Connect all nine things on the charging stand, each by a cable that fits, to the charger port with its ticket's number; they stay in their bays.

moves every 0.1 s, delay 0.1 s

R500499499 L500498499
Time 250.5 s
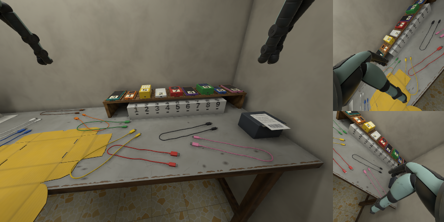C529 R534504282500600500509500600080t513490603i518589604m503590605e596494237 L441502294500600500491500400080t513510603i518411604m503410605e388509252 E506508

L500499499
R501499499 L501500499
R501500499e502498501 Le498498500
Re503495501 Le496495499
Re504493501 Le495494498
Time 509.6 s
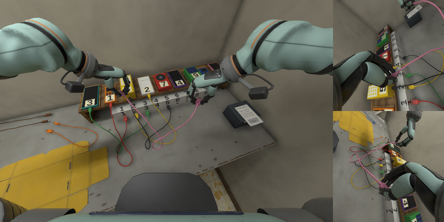C554 R525569309500600500405500532011t514526604i521550605m506549605e616527278 L460569318500600500426500432008t513472605i520452605m505452605e377533271 E500548

Rt501520493i498492497m498487493
hold
hold
hold
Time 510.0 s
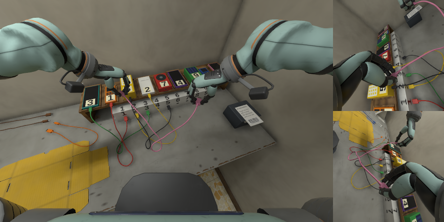C554 R525569309500600500405500532011t513525604i520550605m505549605e616527279 L460569319500600500426500432008t513472605i520452605m505452605e377533271 E500548

Rm500489494
hold
hold
hold
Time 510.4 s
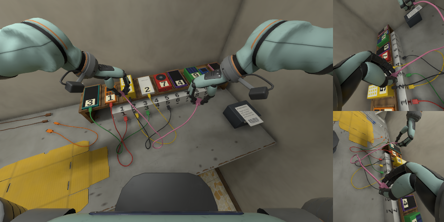C554 R525569309500600500405500532011t513525604i520550605m506549605e616527279 L460569319500600500426500432008t513472605i520452605m505452605e377533271 E500548

hold
hold
hold
hold
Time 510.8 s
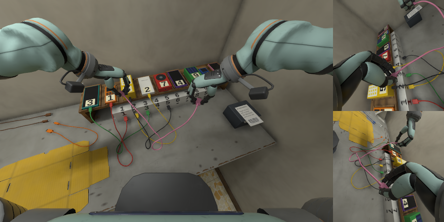C554 R525569309500600500405500532011t513525604i520550605m506549605e616527279 L460569319500600500426500432008t513472605i520452605m505452605e377533271 E500548

R506508506500495500500 L504505500500503500500
R512518514500490500500 L509511502500506500500
R517525521500486500500 L511512504500507500500
R521531526500483500500 L510512504500507500500
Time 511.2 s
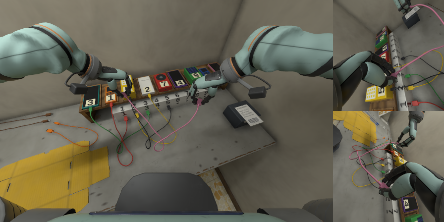C554 R527573312500600500403500525011t513525604i520550605m506549605e617531279 L462572319500600500423500436008t513472605i520452605m505452605e378535273 E500548

R522533527501482500500 L510513503500507500500
R521533526501481500500 L510512502500508500500
R521534525501481499500 L509512502501508500500
R521535526501482499500 L509512502501507500500
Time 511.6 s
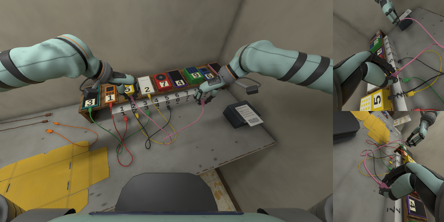C554 R537590325499600499400499493011t513525604i520550605m506549605e615546283 L467579321500600500416500447008t513472605i520452605m505452605e381541279 E500548

R520536526501485499500 L509512502500507500500
R520538524501487499500 L509512503500507499500
R516534519501491499500 L510512503500507499500
R511526514501495499500 L509511502500506500500
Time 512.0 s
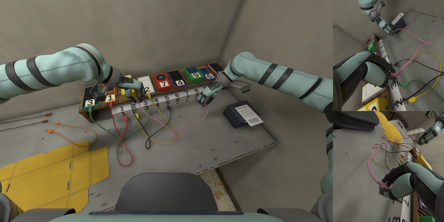C554 R546605336499600499404499473011t513525604i520550605m506549605e611554288 L471584323500600500411500455008t513472605i520452605m505452605e383545282 E500548

R506513507 L505506500500504500500
hold
L500498498501500500500
hold
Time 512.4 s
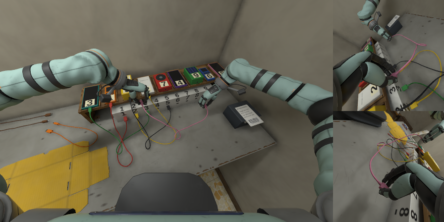C554 R549613340500600500405500468011t513525604i520550605m506549605e608559289 L473588324500600500408500461008t513472605i520452605m505452605e385548284 E500548

L500499499
hold
hold
hold
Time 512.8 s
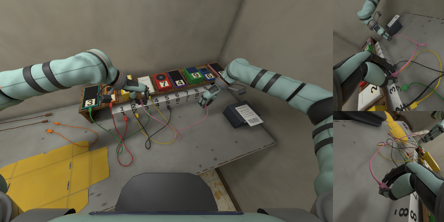C554 R549613340500600500405500468011t513525604i520550605m506549605e608559289 L473588324500600501408501461008t513472605i520452605m505452605e385548284 E500548

R500498499
L501498499
hold
R500499499 L500499499
hold
R499501502500498500500
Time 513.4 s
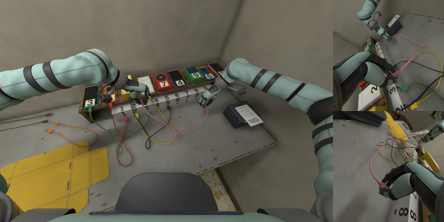C554 R549613340500600500405500469011t513525604i520550605m506549605e608559289 L474588324500600501408500460008t513472605i520452605m505452605e386548284 E500548

R498505509500496500500
R497509515500495500500
R496513521500493500500
R496514522501493500500
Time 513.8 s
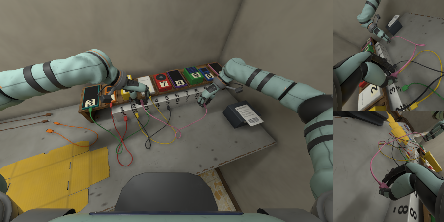C554 R548615344500600499407500464011t513525604i520550605m506549605e603561293 L474588324500600501408500460008t513472605i520452605m505452605e386548285 E500548

R495512520501494500500
R496509515501496499500
R497506510501498499500
R498503506
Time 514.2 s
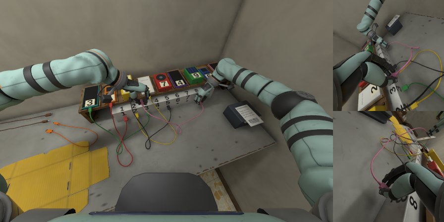C554 R546622353500600499410499456011t514525604i520550605m506549605e591565299 L474588324500600501408500460008t513472605i520452605m505452605e386548284 E500548

R498502504
R499501502
hold
hold
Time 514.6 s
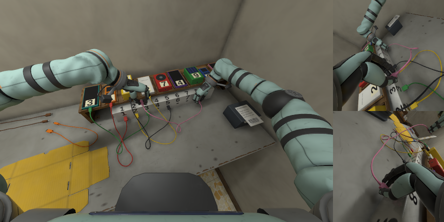C554 R545623356500600500411500455011t514525604i520550605m506549605e586566301 L474588324500600501408501460008t513472605i520452605m505452605e386548284 E500548

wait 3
R501499498
hold
R500498498t500521492
hold
hold
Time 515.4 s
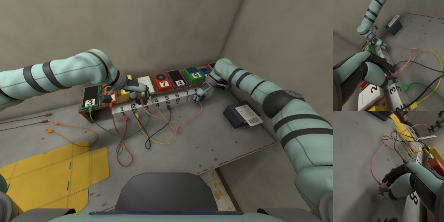C554 R546623356500600500411500455011t513525604i520550605m506549605e587566301 L474588324500600501408501461008t513472605i520452605m505452605e386548284 E500548

hold
hold
R499498499
R498498500e493505502
R499498502e490506502
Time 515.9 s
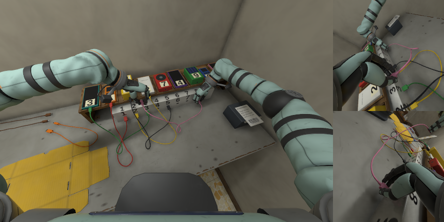C554 R545623356500600500411500455011t513525604i520550605m506549605e586566301 L474588324500600501408501461008t513472605i520452605m505452605e386548284 E500548

Re492505502
R500498500
R501498501
R501498501
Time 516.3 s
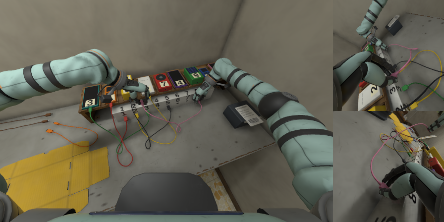C554 R545623357500600500411500455011t513526604i520550605m506549605e585568302 L474588324500600501408501461008t513472605i520452605m505452605e386548284 E500548

hold
hold
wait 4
R499499501t501523491i498491497m498486494
R499499502500499500500t502525489i498490496m498485492
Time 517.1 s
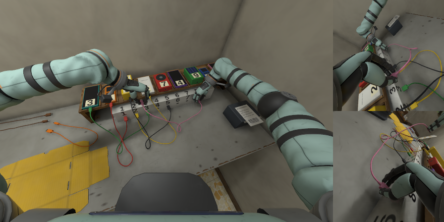C554 R545623357500600500411500455011t513526604i520550605m506550605e584568302 L474588324500600501408501461008t513472605i520452605m505452605e386548285 E500548

R499499503t502526489i498489496
R498499503500499500500t501525489m500485492
R499499503i498487495
hold
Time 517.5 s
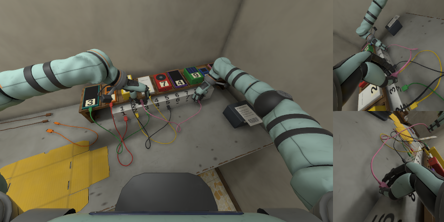C554 R545623359500600499412500453011t515527604i521551605m507550605e580567304 L474588324500600501408501461008t513472605i520452605m505452605e386548285 E500548

Ri497488495m496483491
hold
hold
R498499502501506500500t500528486i496486494m498481490
